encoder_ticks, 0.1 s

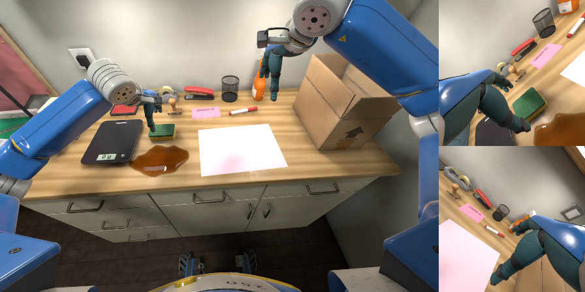R joints 69 60 -35 117 -115 101 -120, 552 -161 1103, 0 0 -100, 100 0 0, 96, tips 15 -12 123, 21 106 124, 4 106 125. L joints 46 54 -31 114 46 -90 51, 589 195 963, 0 0 -100, -100 0 0, 85, tips 15 3 124, 21 -97 125, 4 -97 125. Torso joints 563. Base. Head -3 50. Camera 131 -4 1349, 64 -3 -77, -5 -100 0
2829,2732,1652,3377,740,3193,681,96,15,-12,123,21,106,124,4,106,125,2572,2664,1693,3351,2574,1026,2625,85,15,3,124,21,-97,125,4,-97,125,563,0,0,2048,2015,2616

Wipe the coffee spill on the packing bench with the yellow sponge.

2830,2731,1651,3376,740,3193,681,96,15,-12,123,21,106,124,4,106,125,2566,2660,1687,3340,2565,1040,2620,84,15,3,124,21,-96,125,4,-98,125,563,0,0,2048,2015,2616
